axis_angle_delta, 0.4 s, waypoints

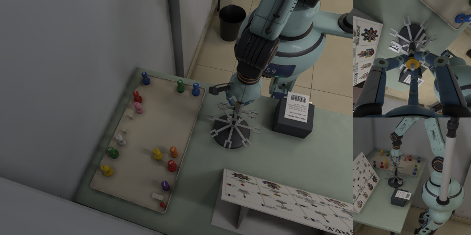R 363 -94 992, 0 0 -100, -100 -1 0, 24, tips 0 -18 146, 19 3 146, -15 15 146. Base. Camera 775 -110 1677, -41 -20 -89, -32 94 -7

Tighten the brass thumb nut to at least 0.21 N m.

position: -0.1 0.1 0.0; rotation: 0.08 0.21 -0.97 0.8; gripper: 2.2; thumb: 0.0 -0.1 0.0; index: 0.1 0.0 0.0; middle: -0.1 0.0 0.0
base: 0.0 0.0 0.0
